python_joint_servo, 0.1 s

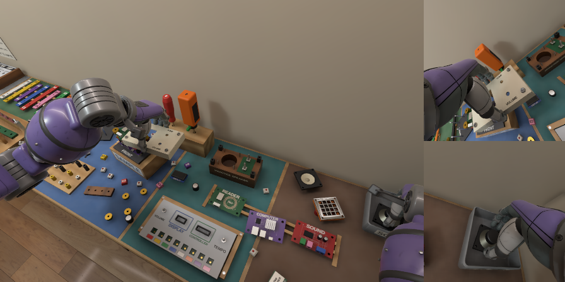R joints 57 38 -15 65 29 -59 18, 610 -440 35, 0 0 -100, 94 -33 0, 50, tips 15 14 125, 24 79 125, 6 80 125, -10 40 66. L joints 62 35 -36 126 24 -107 42, 484 164 187, 1 14 -99, -100 0 -1, 75, tips 14 -3 125, 21 -93 126, 3 -92 125, -13 -91 121. Torso joints 456. Base. Camera 182 -197 630, 58 36 -74, 45 -89 -7
right.servo_j([0.989, 0.663, -0.259, 1.138, 0.508, -1.037, 0.308])
right.gripper.move(0.050)
right.move_thumb(0.015, 0.014, 0.125)
right.move_index(0.024, 0.079, 0.125)
right.move_middle(0.006, 0.080, 0.125)
right.move_ring(-0.010, 0.040, 0.066)
left.servo_j([1.077, 0.604, -0.627, 2.201, 0.420, -1.876, 0.732])
left.gripper.move(0.075)
left.move_thumb(0.014, -0.003, 0.125)
left.move_index(0.021, -0.093, 0.126)
left.move_middle(0.003, -0.092, 0.125)
left.move_ring(-0.013, -0.091, 0.121)
torso.move(0.456)
base.move(0.000, 0.000, 0.000)

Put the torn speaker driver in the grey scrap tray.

right.servo_j([0.995, 0.675, -0.254, 1.171, 0.513, -1.073, 0.314])
right.gripper.move(0.061)
right.move_thumb(0.015, 0.006, 0.125)
right.move_index(0.024, 0.087, 0.125)
right.move_middle(0.006, 0.087, 0.125)
left.servo_j([1.077, 0.604, -0.627, 2.202, 0.420, -1.876, 0.732])
left.gripper.move(0.060)
left.move_thumb(0.014, -0.028, 0.124)
left.move_index(0.021, -0.081, 0.126)
left.move_middle(0.004, -0.084, 0.124)
left.move_ring(-0.013, -0.088, 0.122)
